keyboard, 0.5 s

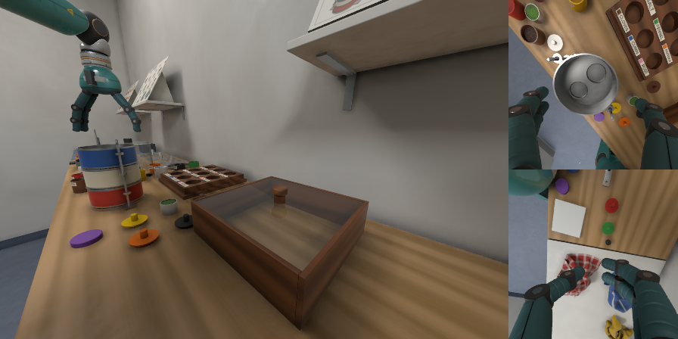R 336 -53 -179, 0 100 -1, 53 1 85, 24, tips 0 -21 145, 12 20 146, -12 20 147. L -410 0 495, -1 100 0, 99 1 14, 126, tips 0 70 145, 12 -72 146, -12 -74 146. Base. Head 46 14. Camera 230, 0 25 97, 100 0 0

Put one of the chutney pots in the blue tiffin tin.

L> d98 f7 s1 i5 e9 j1 x30 thumb 0 -7 0 index 0 18 0 middle 0 19 0
